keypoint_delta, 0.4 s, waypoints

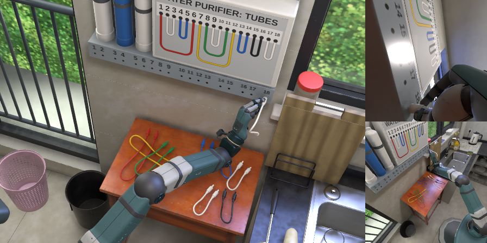R 331 1226 1084, 79 -15 59, -19 -98 -1, 0, tips 15 40 124, 15 63 125, 7 45 63. Base. Camera 1649, 3 78 63, 100 -4 0

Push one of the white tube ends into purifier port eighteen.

R500501500501511499498493499t499491500i500507500m500500502
